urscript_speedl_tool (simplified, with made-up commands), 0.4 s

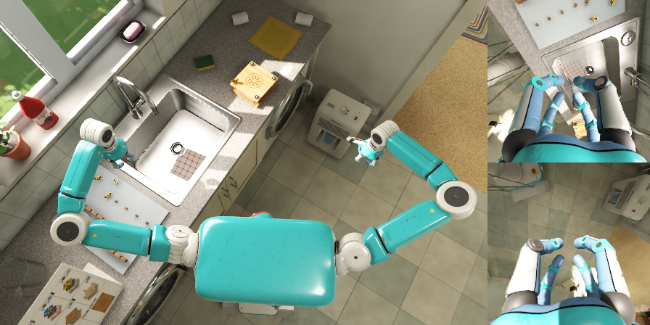R 441 1207 476, 0 100 1, 89 0 46, 26, tips 0 -20 123, 20 0 123, 0 20 123, -20 0 123. L -458 1078 430, -1 100 1, -99 -1 16, 25, tips 0 19 123, 19 0 123, 0 -19 123, -19 0 123. Base. Camera 1438, -2 93 35, 100 3 0

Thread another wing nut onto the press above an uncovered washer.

right: speedl(in_tool([-0.001, 0.004, 0.002, 0.00, 0.00, 0.00]), a=5)
right: rq_move(201)
right: set_thumb([0.000, 0.000, 0.000])
right: set_index([0.000, 0.000, 0.000])
right: set_middle([0.000, 0.000, 0.000])
right: set_ring([0.000, 0.000, 0.000])
left: speedl(in_tool([-0.008, -0.002, 0.001, 0.00, 0.00, 0.02]), a=5)
left: rq_move(206)
left: set_thumb([0.000, 0.000, 0.000])
left: set_index([0.000, 0.000, 0.000])
left: set_middle([0.000, 0.000, 0.000])
left: set_ring([0.000, 0.000, 0.000])
set_base([-0.021, -0.002, 0.195])
